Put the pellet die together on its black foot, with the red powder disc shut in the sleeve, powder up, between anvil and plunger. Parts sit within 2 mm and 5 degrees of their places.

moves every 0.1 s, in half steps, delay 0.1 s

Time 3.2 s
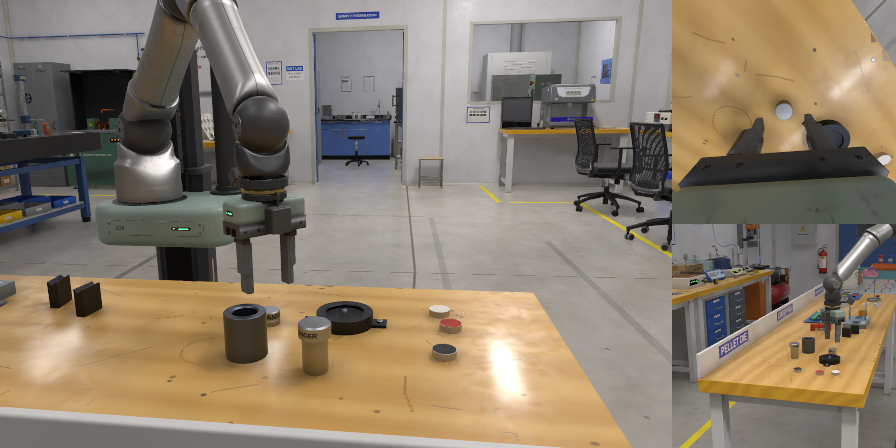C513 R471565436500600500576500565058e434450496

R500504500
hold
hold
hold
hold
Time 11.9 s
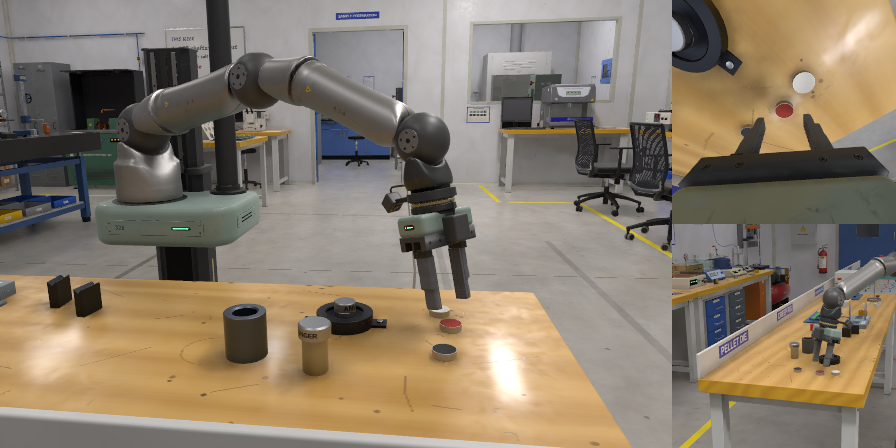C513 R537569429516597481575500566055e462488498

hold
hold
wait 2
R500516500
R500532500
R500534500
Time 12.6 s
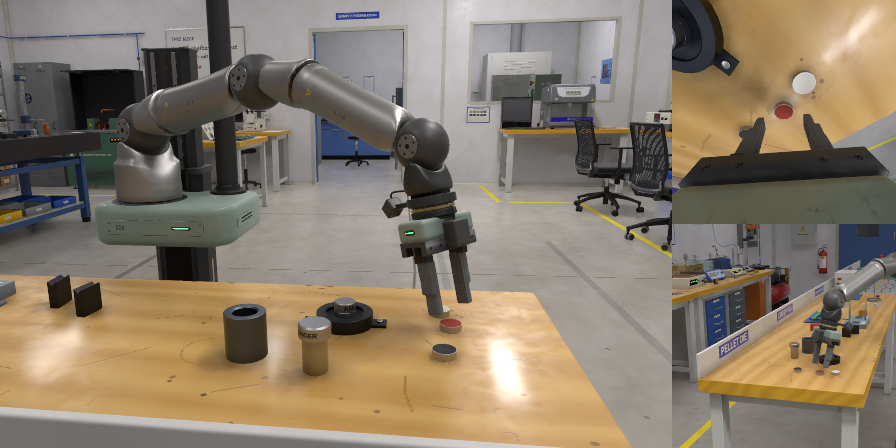C513 R537571429517597481575500566055e462489498

R500522500
R500512500
R500506500
hold
hold
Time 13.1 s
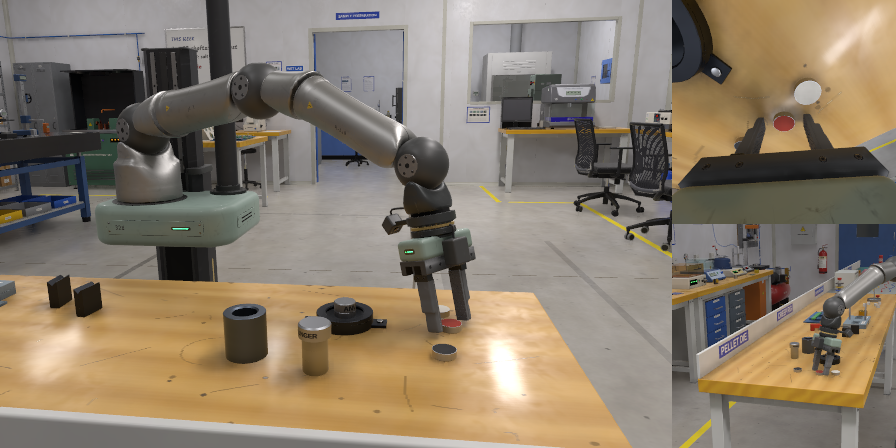C513 R537577429517597481575500566055e462493497

hold
R500500500500498500474
hold
hold
R500498500500500500497
hold
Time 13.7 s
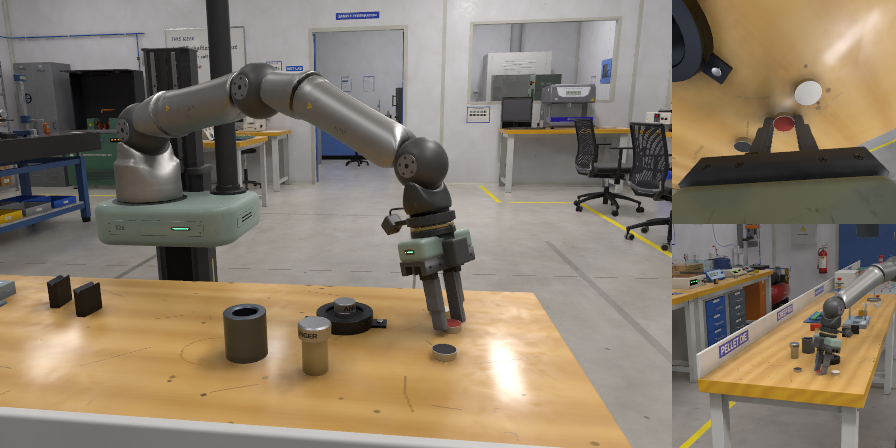C513 R537577429517597481575500566030e462493497

R500500500
R498494501
R494478501
R480462502
R457456506
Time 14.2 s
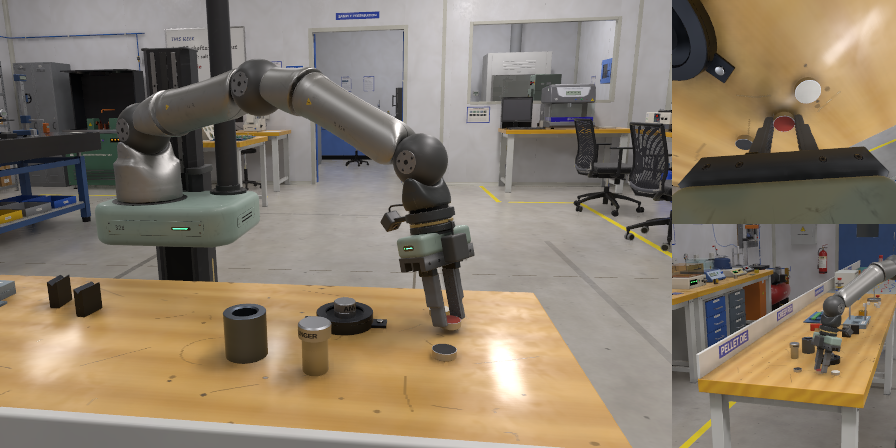C513 R537575429517597481575500566030e462490497

R433456512
R414458515
R405466516
R401476516
R406490518
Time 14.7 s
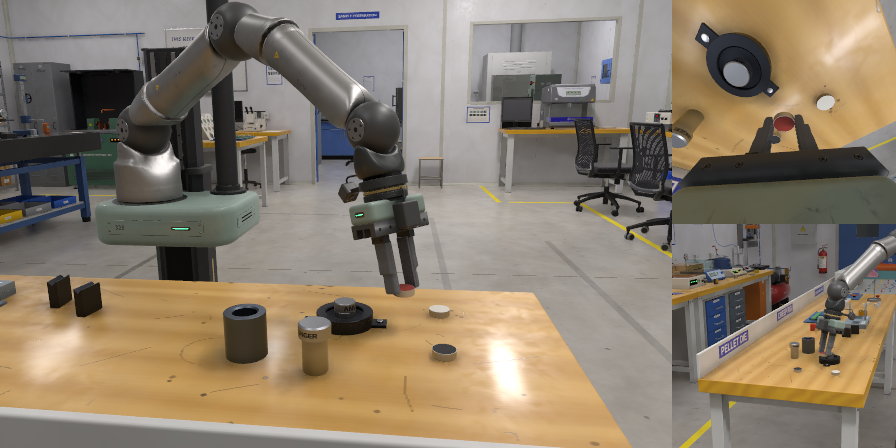C513 R518564432518596480575500566030e452464501

R420504514e468454512
R445516509e483478507
R473522504e495496499
R489518502e500504496
R498510501e501504497
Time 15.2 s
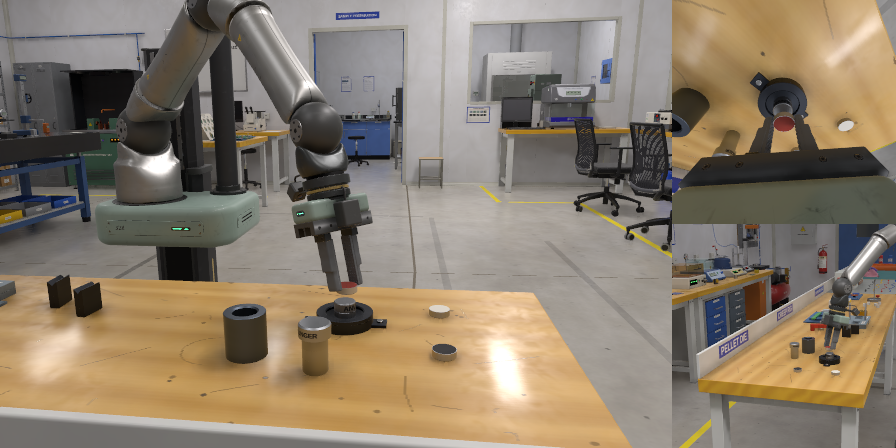C513 R500565435517597481575500566030e444454502

R500502500498500501500e500502500
R502500499
hold
hold
hold
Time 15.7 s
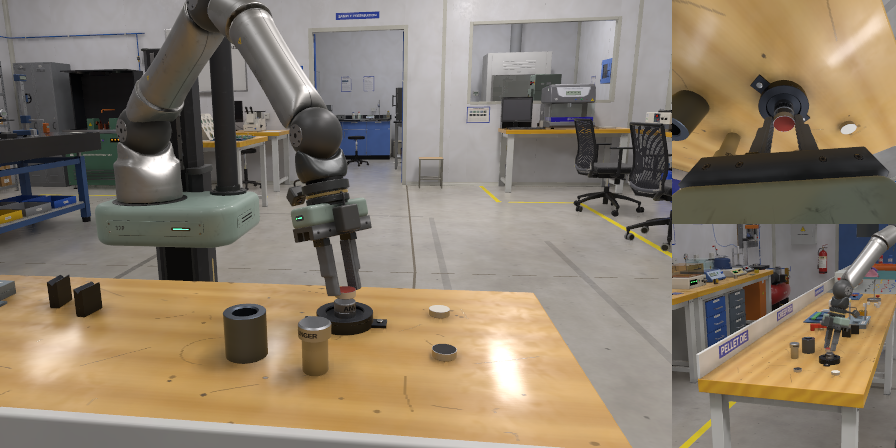C513 R500566435517597480575501566030e444454502

hold
R500502500
R499506503502502499500
R499508503
R500506500
R500504500
R500504500
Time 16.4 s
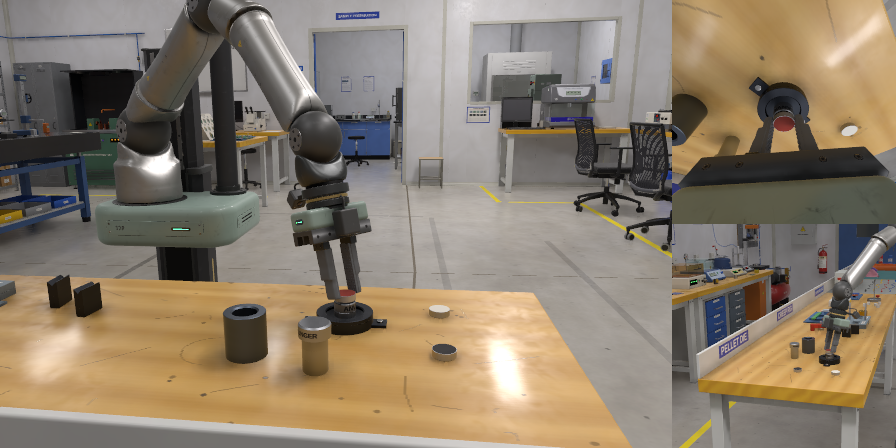C513 R500568435517597481575500566030e444455501

R500504500
hold
hold
R500500500501500502540
R500498500501500502540
R500498500500500500540
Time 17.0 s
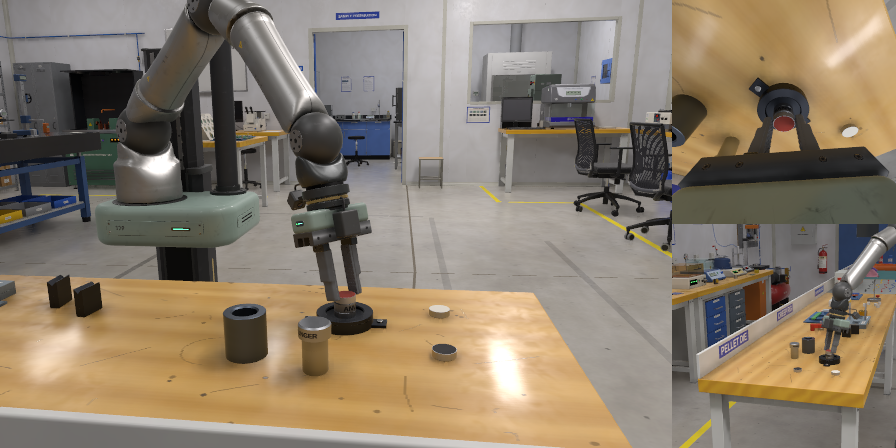C513 R500568435516597481575500566048e444455501

R500496500499500498519
R500494500
R499488498
R494476497504500502500
R485462490506500506500
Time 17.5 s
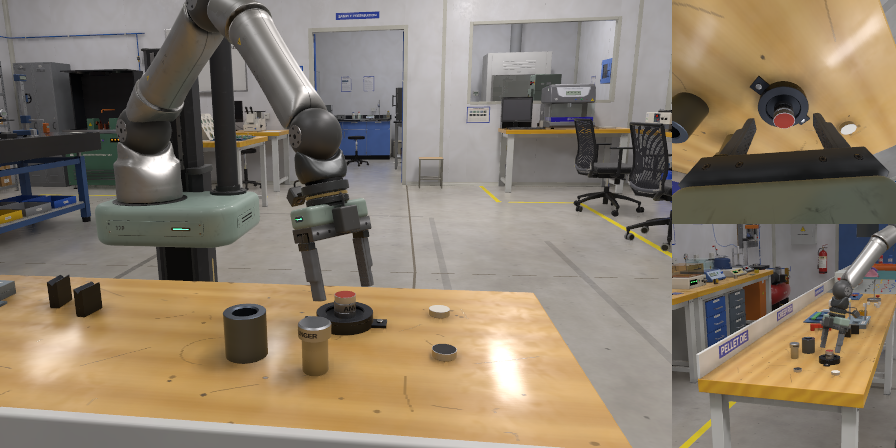C513 R499566435517597481575500566082e444454502

R465458476510500508500
R445458458510500508500
R429466446510500508500
R423474443510500508500
R421484440512500509500
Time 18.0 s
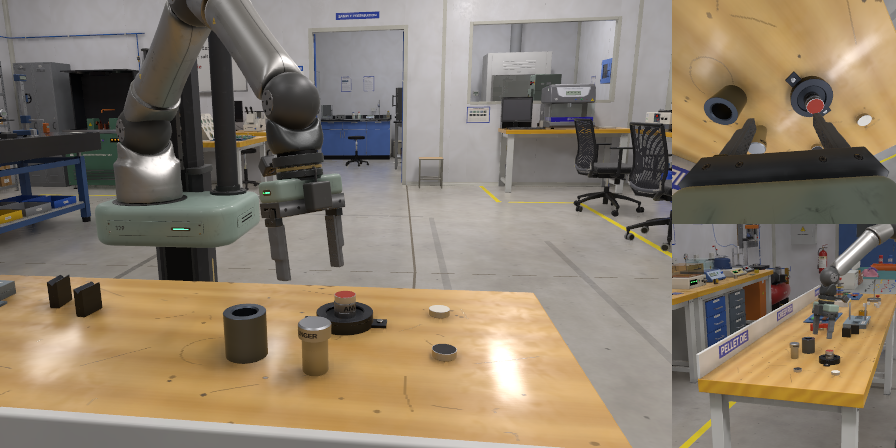C513 R486556425509599489575500566082e437452498

R421490440512500509500
R430504448511500510500
R445516461510500508500
R468524477507500508500
R488522491503500505500
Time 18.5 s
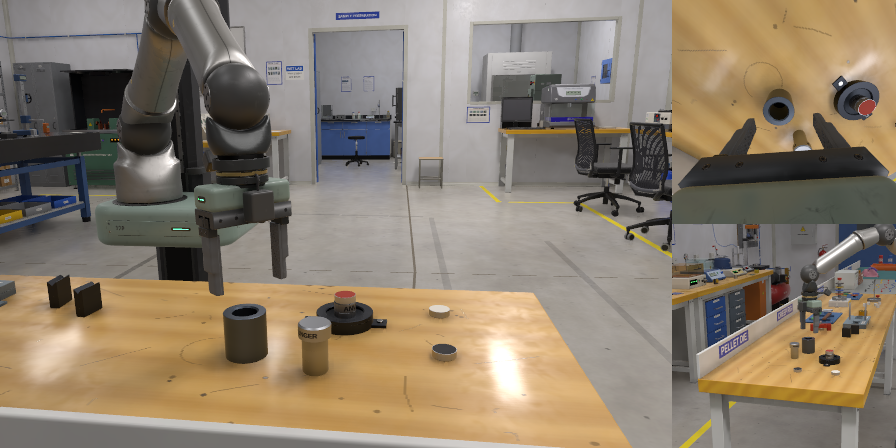C513 R468556412501600499575500566082e430459486

R497512499
hold
R500500500
hold
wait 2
R500516500502500499500
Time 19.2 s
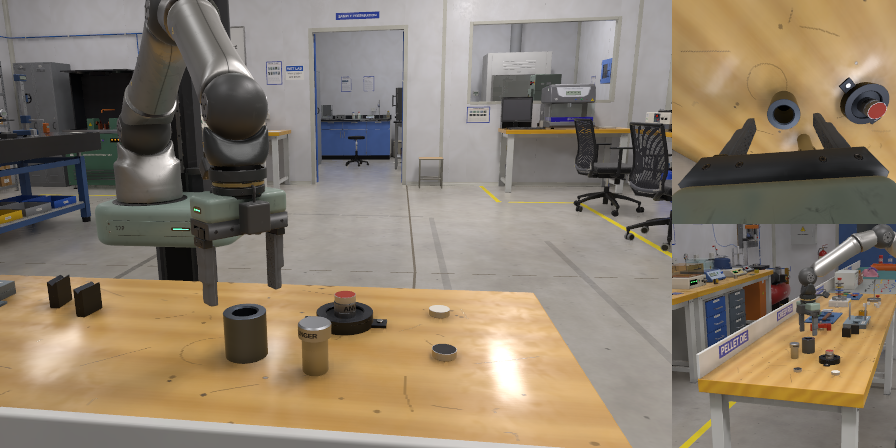C513 R467558411500600500575500566082e431462485

R500530500
R500540500
R501542502
R500536500
R499524498
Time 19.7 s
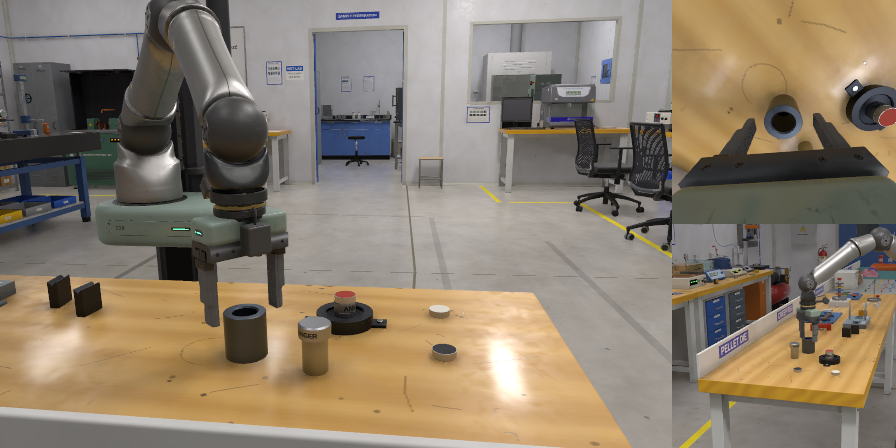C513 R467566411500600501575500566082e432466482

R500512500
hold
hold
hold
hold
R500500500500500500460
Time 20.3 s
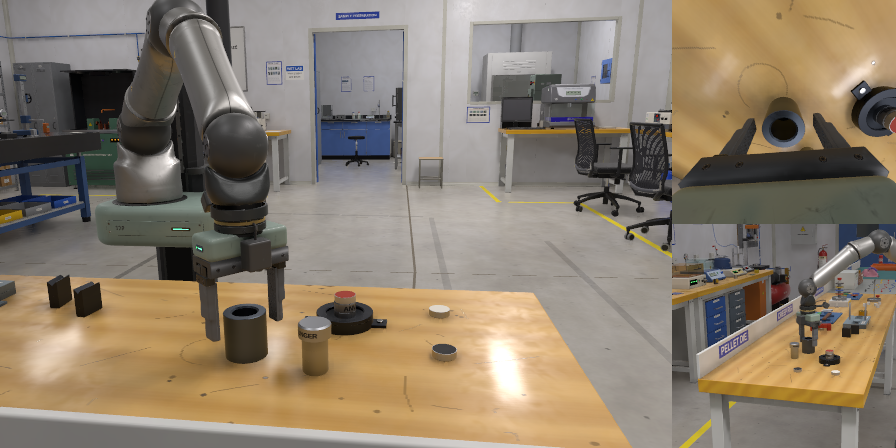C513 R467570411500600501575500566082e432467482

R500500500500500500460
R500500500500500500460
R500500500500500500460
R500500500500500500490
R500500500500500500490
R501490502500500500490
R505476504
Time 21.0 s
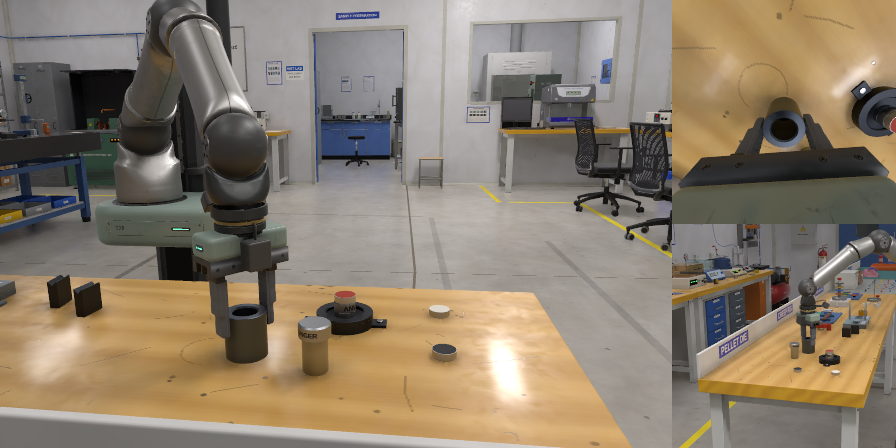C513 R467570411500600501575500566054e432467482

R519458512
R538446526
R559440542
R573444554
R581454559
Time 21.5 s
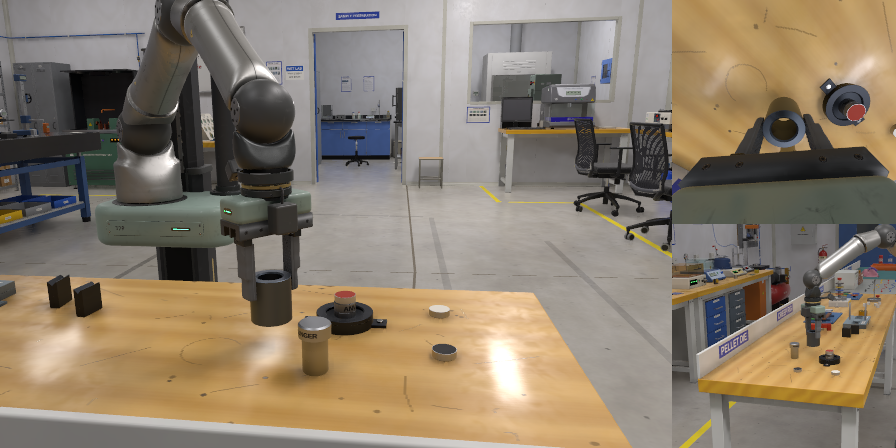C513 R477558418500600501575500566054e434461487

R585464562
R580478558e541496539
R569492550e540504530
R549506536e526508517
R524516518
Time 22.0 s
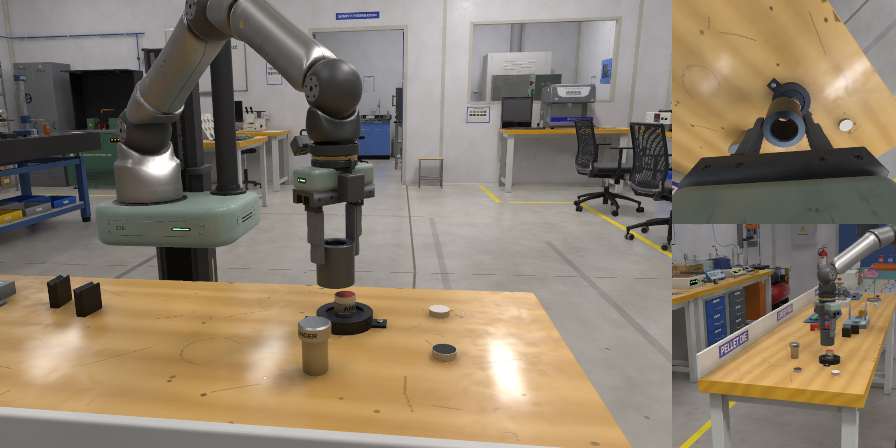C513 R498553434500600501575500566054e444459497

R507514505
R500504500
hold
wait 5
R500498500
R500502500498500501500
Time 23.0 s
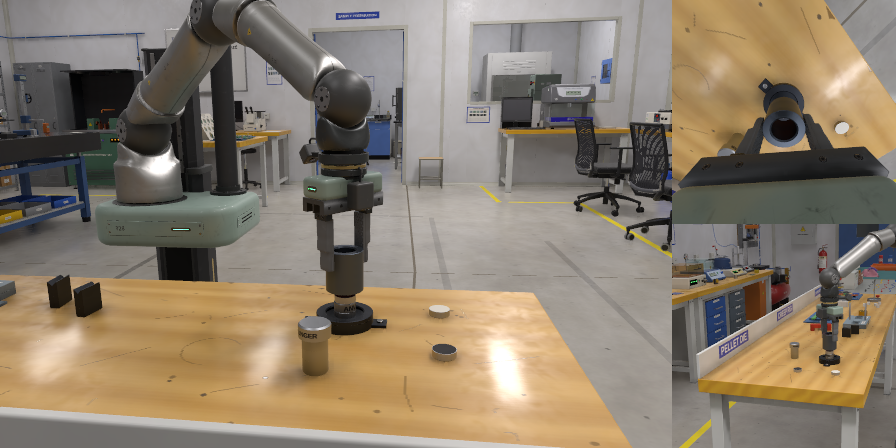C513 R500556435500600501575500566054e446460498

R498504501
R498506501
R500506500
R500508500
R499506503
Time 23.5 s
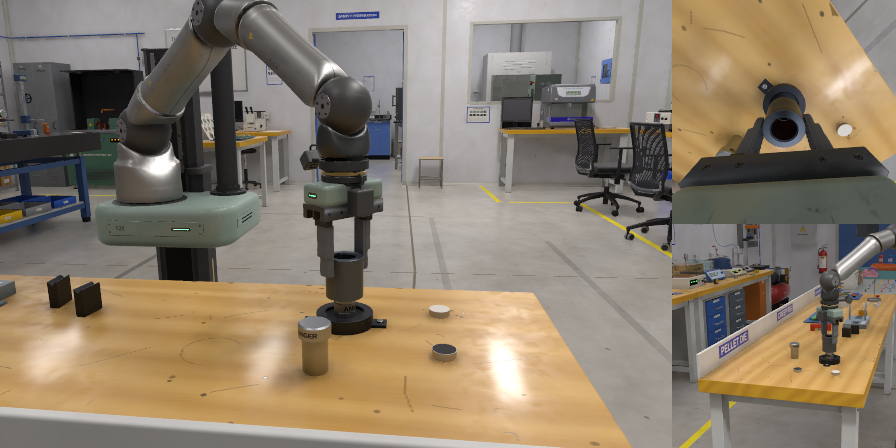C513 R500559435500600500575500566054e447461498

R498506501
R500506500
R500508500
R500506500
R500506500
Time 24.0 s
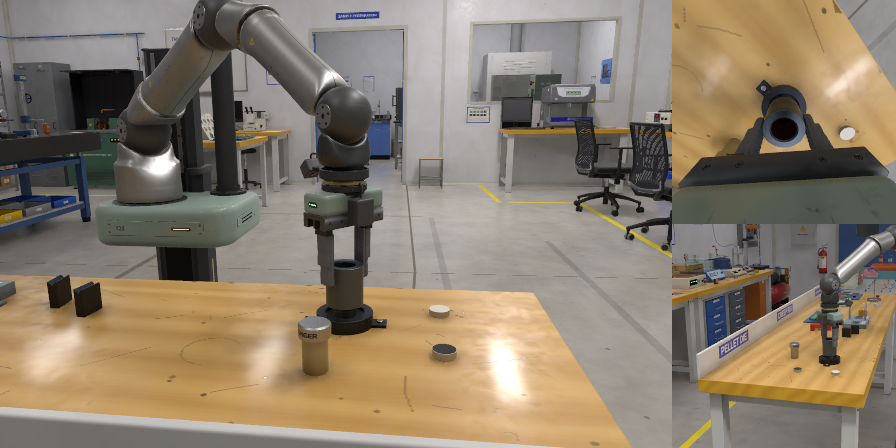C513 R499562435499600500575500566054e447463497

R500506500
R498506501
R498506501
R500508500
R500508500
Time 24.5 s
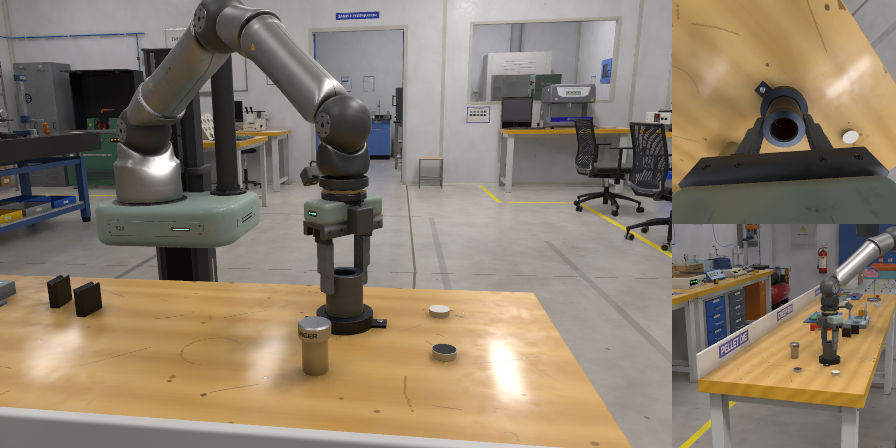C513 R499565435500600500575500566054e448464497

R500504500
R500500500
hold
hold
R500504500500500500516
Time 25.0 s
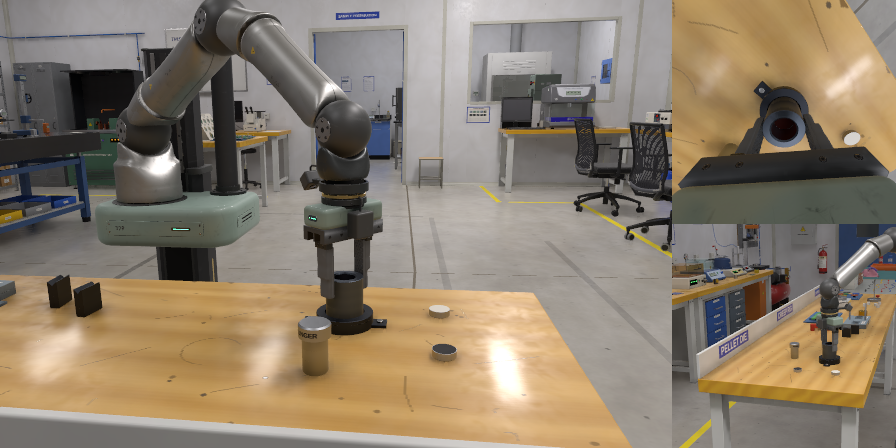C513 R499566435500600500575500566054e448465496

R500502500
hold
R501498502
R498494501
R498488501
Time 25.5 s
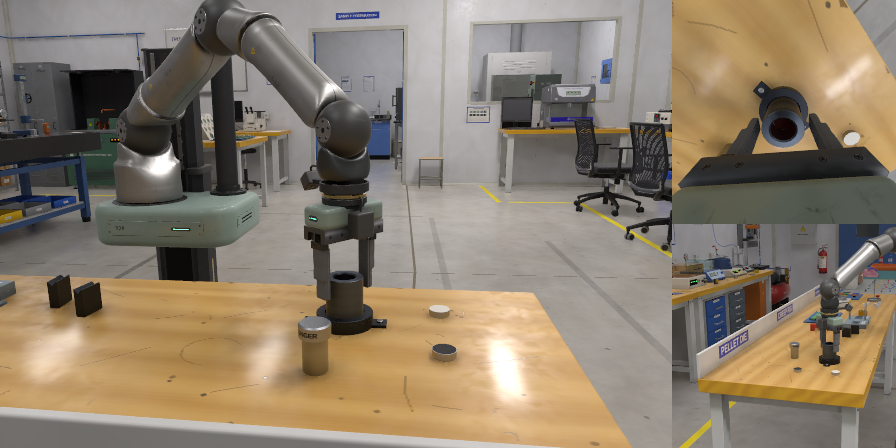C513 R500566435500600500575500566070e448465496

R500472500
R500458496
R492448475497500499500
R485448446495500496500
R479462424495500496500
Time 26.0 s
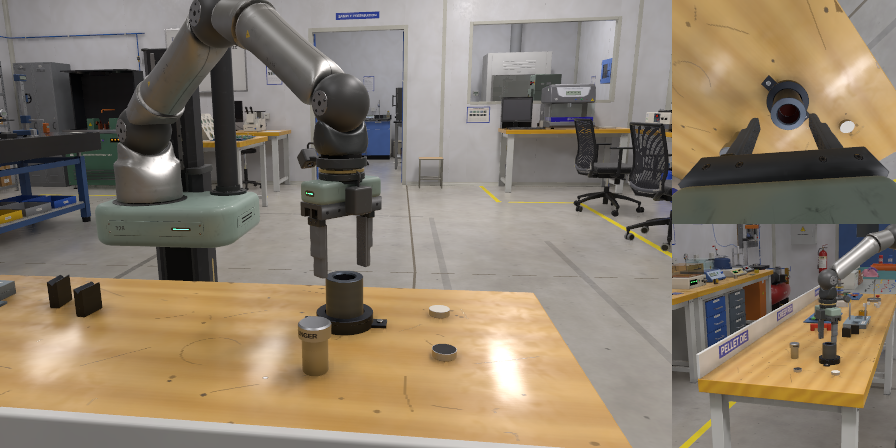C513 R498556431500600499575501566070e446462497

R475478410495500496500
R476492403495498496500
R474502404495500496500
R478518418495500496500
R483526438495500496500
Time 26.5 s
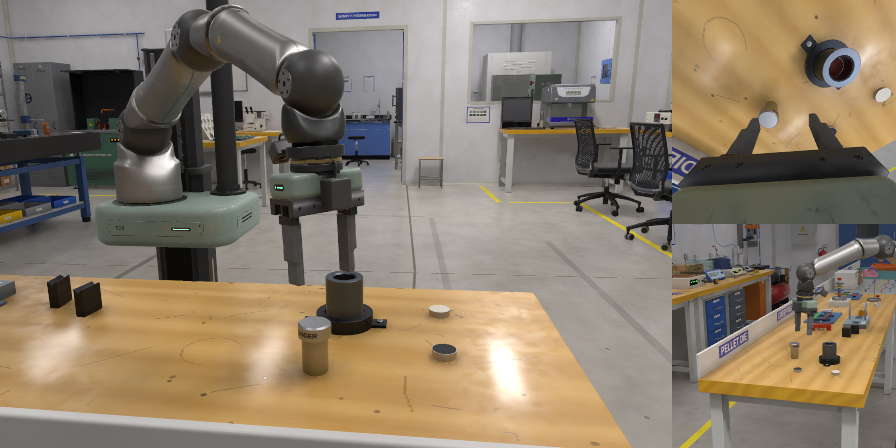C513 R492552407504600495575500566070e441472485

R491526464
R496522486496500498500
R501514497
hold
hold
